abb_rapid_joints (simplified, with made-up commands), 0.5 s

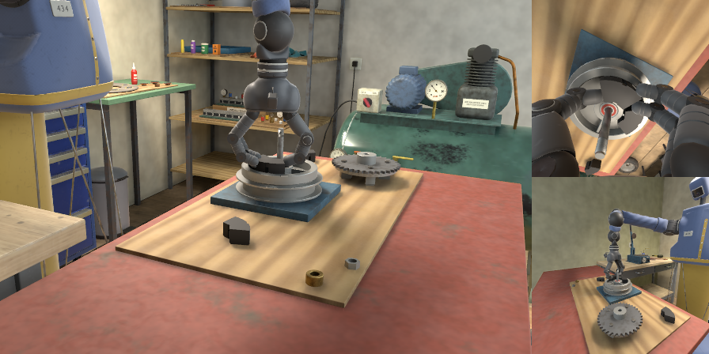R joints 108 40 -120 101 -70 10 -44, 785 -276 94, 0 0 -100, -98 -22 0, 45, tips 0 -37 160, 15 32 159, -15 29 159. Torso joints 716. Camera 1045 -1259 374, -25 92 -29, 96 27 3
MoveAbsJ [107.9,40.1,-119.7,100.7,-70.0,9.6,-43.8], v10, fine, tool0;
g_MoveTo 45.5;
Set_thumb [0.0,-37.3,159.8];
Set_index [15.2,32.4,159.2];
Set_middle [-15.2,28.9,158.7];
Set_torso [716.3];

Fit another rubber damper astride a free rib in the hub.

MoveAbsJ [108.8,38.9,-119.0,96.8,-71.5,12.1,-38.7], v80, fine, tool0;
g_MoveTo 47.9;
Set_thumb [0.0,-36.0,158.8];
Set_index [15.2,34.1,159.6];
Set_middle [-15.2,33.8,159.2];
